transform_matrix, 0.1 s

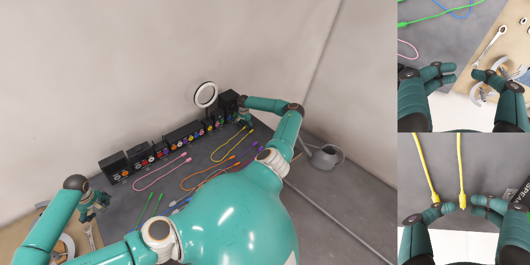R 493 -534 20, 3 -18 -98, 98 19 0, 24, tips 0 -21 129, 12 20 131, -12 20 131. L 374 397 175, 11 6 -99, -42 91 1, 24, tips 0 21 130, 12 -20 131, -12 -20 131. Base. Camera -185 217 994, 60 -35 -72, -56 -83 -6
right matrix: -0.188 0.982 0.031 0.493 0.965 0.190 -0.181 -0.534 -0.184 -0.004 -0.983 0.020; gripper: 0.024; thumb: 0.000 -0.021 0.129; index: 0.012 0.020 0.131; middle: -0.012 0.020 0.131
left matrix: -0.903 -0.415 0.107 0.374 -0.412 0.910 0.058 0.397 -0.121 0.008 -0.993 0.175; gripper: 0.024; thumb: 0.000 0.021 0.130; index: 0.012 -0.020 0.131; middle: -0.012 -0.020 0.131
base: 0.000 0.000 0.000

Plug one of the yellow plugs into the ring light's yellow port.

right matrix: -0.180 0.983 0.030 0.493 0.966 0.183 -0.184 -0.534 -0.186 -0.004 -0.983 0.005; thumb: 0.000 -0.021 0.130
left matrix: -0.903 -0.415 0.107 0.374 -0.412 0.910 0.058 0.397 -0.122 0.008 -0.993 0.176; gripper: 0.025
